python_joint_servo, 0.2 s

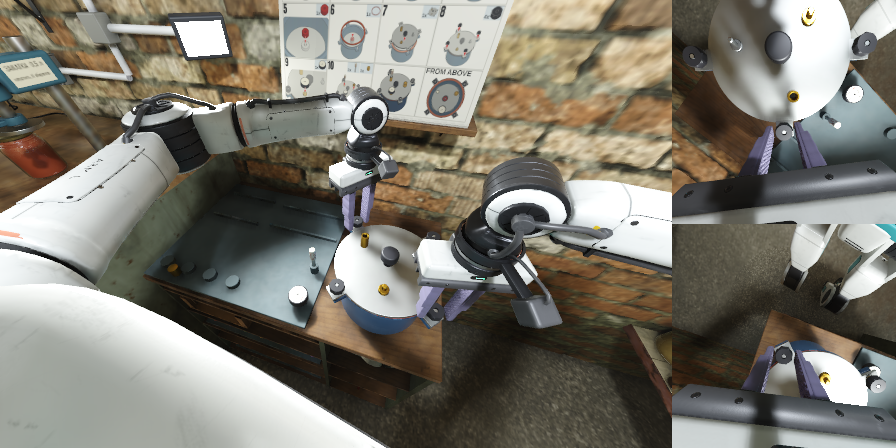R joints 94 25 -93 113 -87 88 -111, 370 -57 171, 0 0 -100, -33 94 0, 39. L joints 89 31 -88 84 90 -91 112, 523 153 169, 0 -1 -100, -85 52 0, 39. Torso joints 317. Base. Head 25 46. Camera 143 34 567, 63 29 -72, 42 -91 0
right.servo_j([1.645, 0.440, -1.622, 1.977, -1.519, 1.531, -1.944])
right.gripper.move(0.039)
left.servo_j([1.560, 0.538, -1.535, 1.464, 1.562, -1.594, 1.948])
left.gripper.move(0.039)
torso.move(0.317)
base.move(0.000, 0.000, 0.000)
head.move(0.436, 0.805)

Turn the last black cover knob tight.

right.servo_j([1.636, 0.442, -1.621, 1.980, -1.530, 1.529, -2.440])
left.servo_j([1.548, 0.541, -1.524, 1.471, 1.547, -1.596, 2.440])
torso.move(0.319)
